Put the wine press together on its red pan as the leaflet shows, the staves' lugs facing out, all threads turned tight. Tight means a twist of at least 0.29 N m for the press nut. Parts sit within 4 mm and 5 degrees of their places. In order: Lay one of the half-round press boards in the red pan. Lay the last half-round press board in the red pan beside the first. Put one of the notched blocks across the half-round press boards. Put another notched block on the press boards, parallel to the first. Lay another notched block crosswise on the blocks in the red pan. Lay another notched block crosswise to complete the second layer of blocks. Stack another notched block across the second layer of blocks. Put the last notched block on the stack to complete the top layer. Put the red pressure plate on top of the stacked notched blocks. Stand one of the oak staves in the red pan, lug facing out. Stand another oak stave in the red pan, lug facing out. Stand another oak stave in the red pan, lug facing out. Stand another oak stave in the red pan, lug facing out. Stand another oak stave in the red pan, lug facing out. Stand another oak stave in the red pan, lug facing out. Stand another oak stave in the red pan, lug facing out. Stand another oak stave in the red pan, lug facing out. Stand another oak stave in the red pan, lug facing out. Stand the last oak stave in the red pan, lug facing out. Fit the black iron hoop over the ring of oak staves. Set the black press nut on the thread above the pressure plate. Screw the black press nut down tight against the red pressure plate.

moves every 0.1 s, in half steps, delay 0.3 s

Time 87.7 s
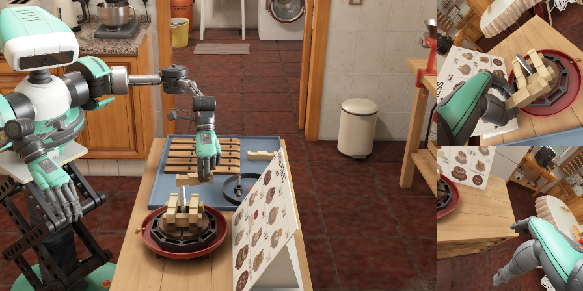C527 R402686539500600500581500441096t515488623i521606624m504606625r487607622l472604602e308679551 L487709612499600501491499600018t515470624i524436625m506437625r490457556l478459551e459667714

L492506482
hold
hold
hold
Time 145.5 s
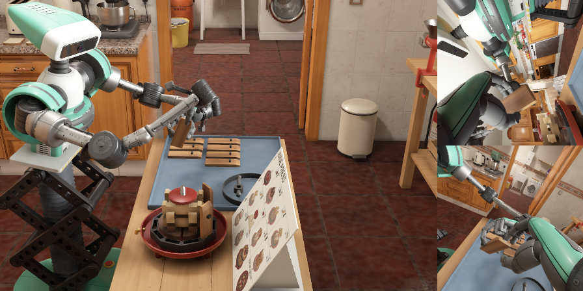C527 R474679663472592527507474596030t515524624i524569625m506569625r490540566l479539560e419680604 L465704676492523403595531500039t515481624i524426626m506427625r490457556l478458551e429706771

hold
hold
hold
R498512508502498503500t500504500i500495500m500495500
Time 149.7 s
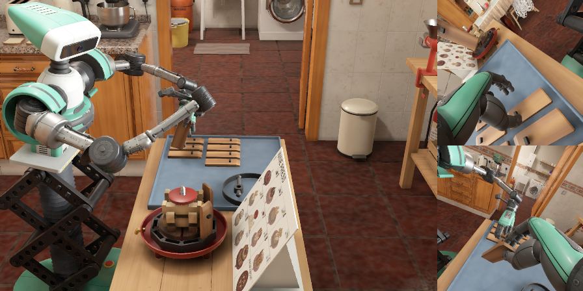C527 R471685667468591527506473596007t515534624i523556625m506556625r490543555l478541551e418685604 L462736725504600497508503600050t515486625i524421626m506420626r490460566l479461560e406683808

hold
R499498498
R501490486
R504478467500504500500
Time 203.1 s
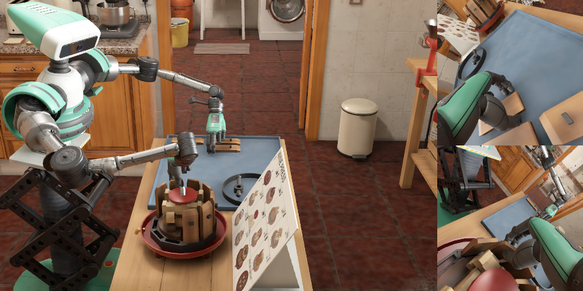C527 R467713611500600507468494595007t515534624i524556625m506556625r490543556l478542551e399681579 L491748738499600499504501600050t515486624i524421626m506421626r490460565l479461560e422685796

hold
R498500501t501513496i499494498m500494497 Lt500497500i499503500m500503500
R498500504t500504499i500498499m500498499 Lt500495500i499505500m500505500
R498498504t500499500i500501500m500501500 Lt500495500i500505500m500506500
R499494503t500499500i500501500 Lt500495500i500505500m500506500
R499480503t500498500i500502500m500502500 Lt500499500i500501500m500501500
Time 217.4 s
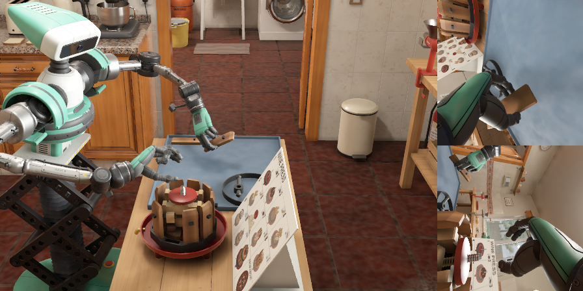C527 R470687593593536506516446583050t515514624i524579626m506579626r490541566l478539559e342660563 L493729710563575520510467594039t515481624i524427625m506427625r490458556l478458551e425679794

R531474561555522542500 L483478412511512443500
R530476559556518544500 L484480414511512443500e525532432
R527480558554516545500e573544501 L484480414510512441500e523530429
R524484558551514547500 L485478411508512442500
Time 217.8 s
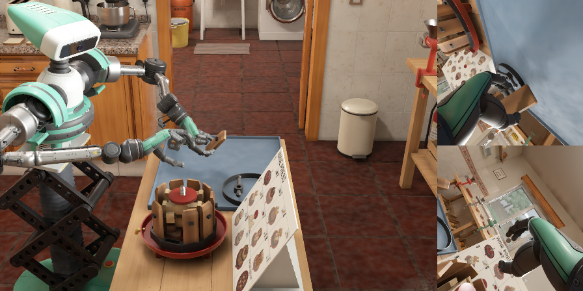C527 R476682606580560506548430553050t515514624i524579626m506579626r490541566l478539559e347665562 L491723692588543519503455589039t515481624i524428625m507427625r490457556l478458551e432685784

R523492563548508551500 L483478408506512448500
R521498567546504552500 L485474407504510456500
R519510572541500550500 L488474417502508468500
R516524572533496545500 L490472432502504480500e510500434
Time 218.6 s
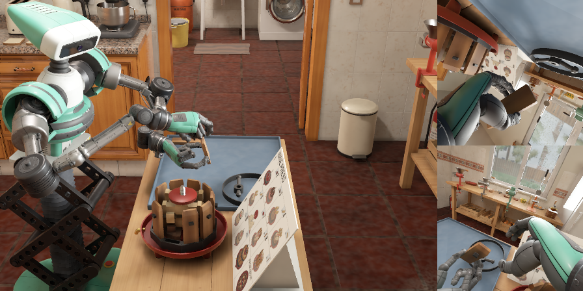C527 R483682634528584547594466506050t515514624i524579626m506579626r490541566l478539559e379682568 L486711656598480507483451586039t515481624i524428625m507427625r490457556l478458551e440695754

R498500501 Lt501484497i499508498m500507498
Lt501485497
R501502502t500503500i499497500m500497500 Lt501486497i499507498
R502516508499502498500t500505500i499495500m500495500
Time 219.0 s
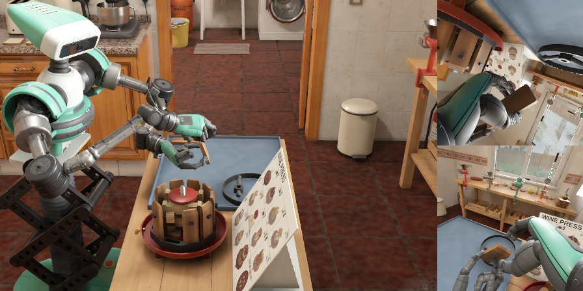C527 R484685639519583552596473507050t515514624i524579626m506579626r490541566l478539559e384683570 L486709651597478507483451586039t515481624i524427626m506427625r490457556l478458551e440694750

R502532515t500505500i500494500m500494500 Lt501484497i499508499
R501532518t500504500i500494500m500494500 Lt501481496i499509498m500509497
R504522514499500498500t500504500i500494500m500494500 L500500500t501480495i499510498
R502510508t500504500i500494500m500494500 Lt501480496
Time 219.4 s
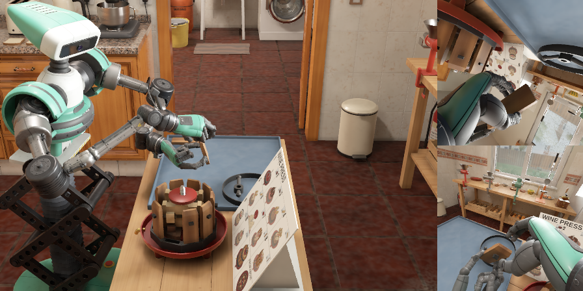C527 R484687639520583551596473506045t515517624i523577626m506577626r490541566l478539559e383684570 L486709651597478507483451586039t515481624i524427625m506427625r490457556l478458551e440694750

Rt500504500i500494500m500494500
Rt500504500i500494500m500494500
Rt500504500i500494500m500494500
Rt500505500i500494500m500494500
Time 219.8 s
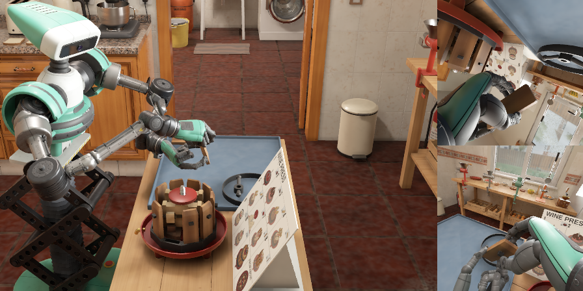C527 R485692642521583551596472506033t515522624i524569626m506569626r490541566l478539559e384686571 L486709651597478507483451586039t515481624i524427625m507427625r490457556l478458551e440694750

R500500500t500505500i500494500m500494500 Lt501482496i499509498
Rt500505500i500494500m500494500
Rt500505500
Rt500505500
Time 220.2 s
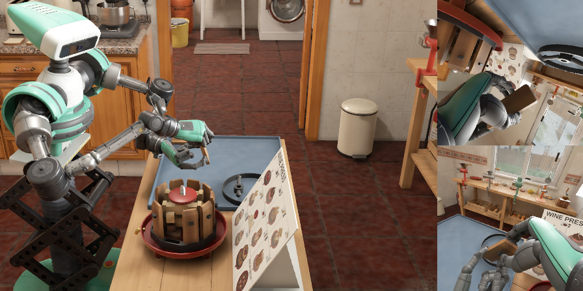C527 R485692642521583551596472506020t515526624i524561626m506561626r490541566l478539559e384686571 L486709651597478507483451586039t515481624i524427625m507427625r490457556l478458551e440694750

Rt500503500
Rt501510497i499493498m499494497r500500499l500500499
Rt502518493i498489495m499489494r500500497l501500497
Rt502520492i497488495m499489494
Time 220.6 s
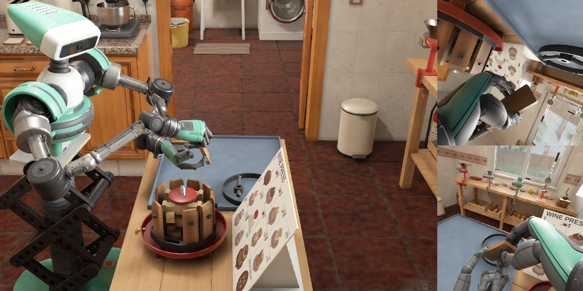C527 R485692642521583551596472506010t515532625i524557626m506556626r490541566l478539559e384686571 L486709651597478506483451586039t515481624i524427625m507427625r490457556l478458551e440694750

Rt501518494i498490496m500491496r500500497l501501497
Rr500500497
Rt502519493i498490496l500500498
Rt502518494r500500497l500500498 Lt501485498i500507499m499506499
Rt501516494i498491496m499492496l500500498 Lt500495500i500502500m500502500
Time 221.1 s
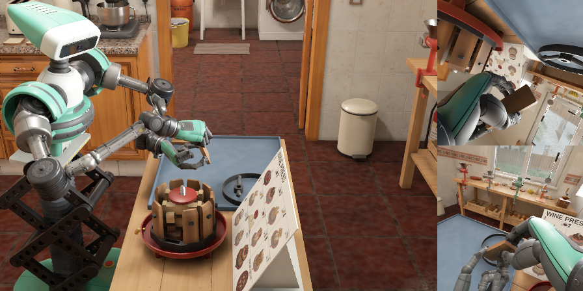C527 R485692642521583551596472506007t515533624i524555625m507555625r490541562l479540556e384686571 L486709651597478506483451586039t515481624i524427625m507427625r490457556l478458551e440694750

Rt501516495i498491497r500501497l500501498 L498500501t500501500i500499500m500499500
Rt501515495i498492497m499493496l500501498 Lt500501500i500499500
L494500501t500502500i500498500m500498500
Rr499501499l500501499 L481504499t500502500i500498500m500498500
R497498499 L466506506t500504500i500496500m500496500
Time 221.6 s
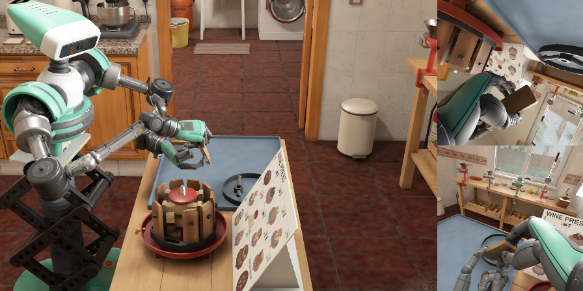C527 R485692642521583551596472506007t515533624i524555625m507555625r491541558l479541553e384686571 L486709651597478507483451586042t515483625i524426625m507426625r490457556l478458551e440694750

R486492496 L453506527499498503500t500503500
R469486495r500501499 L449504555501496509500t500501500r500500503l500502504
R443486485494502501500 L453500590498494524500m500499500r500501503l500501503e492494574
R418490474489504504500 L460494618495490540500i500499500m500499500r500502507l501502506e487482600
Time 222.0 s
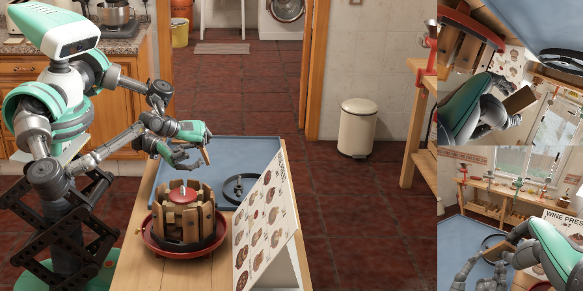C527 R484692642521583551596472506007t515533624i524555625m507555625r490542557l478542551e384686571 L481710652598479507484451586048t515486625i524423625m507423625r490457556l478458551e440695750

R401496458480506509500 L470490631493486555500r500501504l501500503e477472615
R394500446472508512500 L476490632492484565500r500500504l500500503e466464620
R400506431469508514500 L483492633490482571500r500500502l500500502e452454623
R407512420470508515500 L485494634487482573500r500500502e435444626
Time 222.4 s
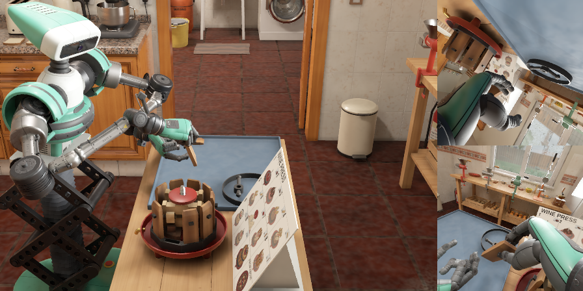C527 R472690637521586546596474505007t515533624i524555625m507555625r490543556l478542551e374682567 L471711672599499511490450586050t515486625i524421625m507421625r490459561l478460556e438694764

R422514407470508515500 L490498633484480572500r500500502e417438627
R436520398470508515500 L492504637482480573500l501500501
R458526393471508517500 L496508636480482572500r500501501
R478532390472508516500 L498514635477482571500r500501501
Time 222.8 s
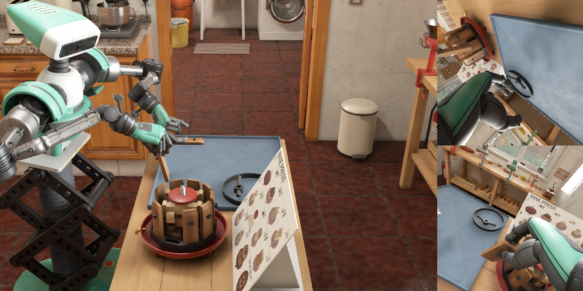C527 R452692621516596525598483504007t515533624i524555625m507555625r490543556l478542551e353668562 L466711699586547520503456590051t515486625i524421625m507421625r490459564l478460558e427685790

R502532404479506512500t502516495m499493497 L501524632474480571500
R518532424486504508500 L504534630473480569500
R527530454493502504500 L507550623472482563500
R525524476497502502500 L507568614474484555500
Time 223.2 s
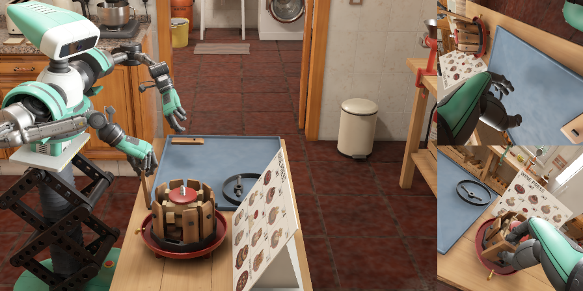C527 R445698599507600505600493500007t515533624i524555625m507555625r490543556l478542551e339658564 L463716727550585518509474596051t515486625i524421625m507421625r490460566l479460559e404673810

R516512491 L504584590480488542500
L501590562487492529500
L500578532495496515500
L501554513499498505500
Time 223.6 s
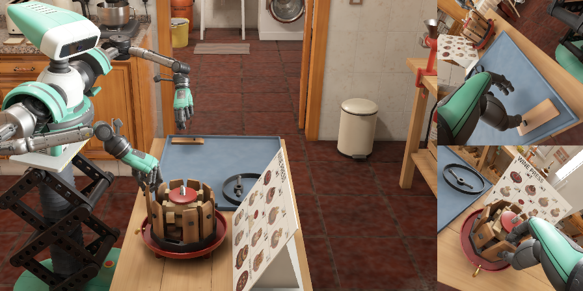C527 R450704590504600500600496499007t515533624i524555625m507555625r490543556l478542551e342660563 L461728750509600503504497600051t515486625i524421625m507421625r490460566l479460559e391667815

L499526503
L500508500
hold
hold
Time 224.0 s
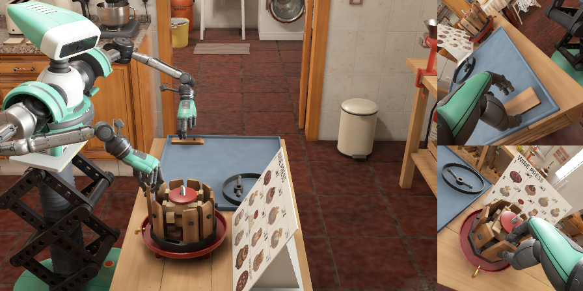C527 R450704590504600500600496499007t515533624i524555625m507555625r490543556l478542551e343661563 L461742756499600498502502600051t515486625i524421625m507421625r490460566l479460559e393670815

R503500501 L499502498
R507502500498500501500 L498506497
R510504501 L497508495501500502500
R511504503497502502500 L498506497
R509504504 L500506500
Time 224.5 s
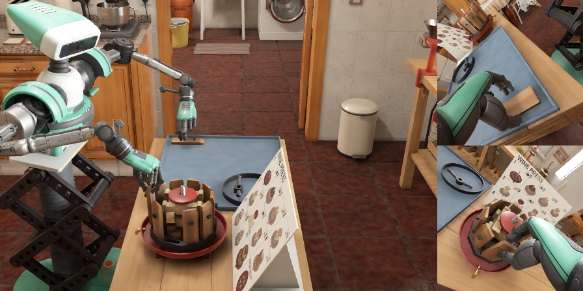C527 R450704590504600500600496499007t515533624i524555625m507555625r490543556l478542551e343661563 L461743756500600498502502600051t515486625i524421625m507421625r490460566l479460559e393671815

R505506501 L501510502
R500508500 L500512500
R500508500 L500510500
R500508500 L500510500
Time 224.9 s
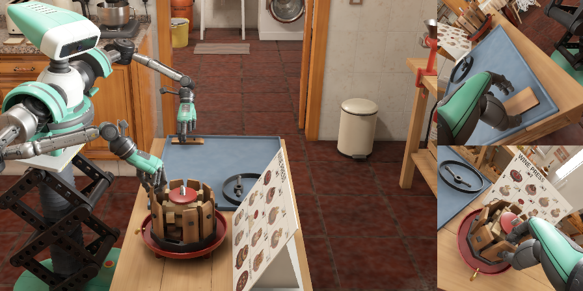C527 R452705590503600498600497498007t515533624i524555625m507555625r490543556l478542551e346664563 L460744755499600499501501600051t515486625i524421625m507421625r490460566l479460559e394671815

R500508500 L499510498
R498510501
R498510501 L499502498
R500510500 L501500497
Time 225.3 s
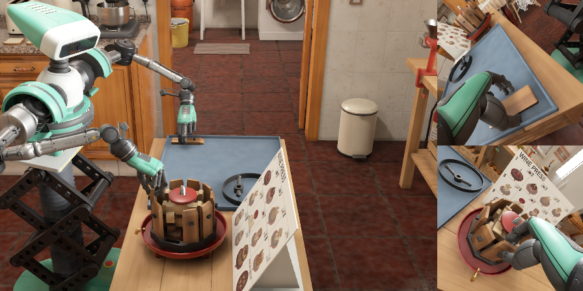C527 R452707590503600498600497498007t515533624i524555625m507555625r490543556l478542551e346664563 L460747755499600499502501600050t515485625i524421625m507421625r490460566l479460559e395672814

R500510500 L501502497
R500512500 L500504500
R500512500 L498506501
R500512500
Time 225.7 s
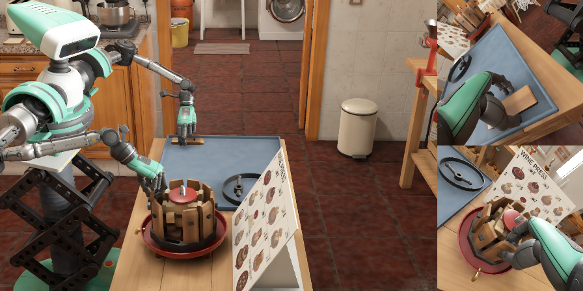C527 R452709590503600498600496498007t515533624i524555625m507555625r490543556l478542551e346664563 L460748755499600499502501600050t515486625i524421625m507421625r490460566l479460559e395673814

R500512500
R500510500
R500508500
hold
